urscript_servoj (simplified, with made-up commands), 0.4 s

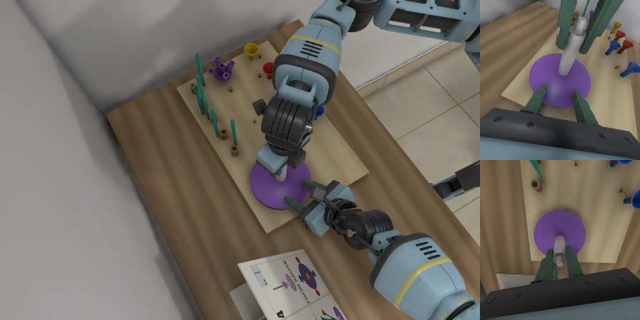R joints 128 34 -95 82 -83 92 -68, 583 -207 117, 0 0 -100, -90 -44 0, 22. L joints 127 6 -116 87 67 -17 39, 560 -156 49, 33 -71 -62, -91 -41 0, 50. Torso joints 378. Base. Camera 738 106 973, -8 -38 -92, -94 33 -6
right: servoj([2.2388, 0.6006, -1.6536, 1.4399, -1.4402, 1.5991, -1.1905])
right: rq_move(204)
left: servoj([2.2164, 0.1016, -2.0303, 1.5153, 1.1774, -0.2921, 0.6739])
left: rq_move(140)
set_torso([0.378])
set_base([0.000, 0.000, 0.0000])

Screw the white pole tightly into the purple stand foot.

right: servoj([2.2528, 0.5994, -1.6874, 1.4364, -1.4276, 1.5743, -0.3180])
right: rq_move(213)
left: servoj([2.2057, 0.0764, -2.0596, 1.4874, 1.2123, -0.2881, 0.6502])
set_torso([0.379])
set_base([0.000, 0.000, -0.0002])
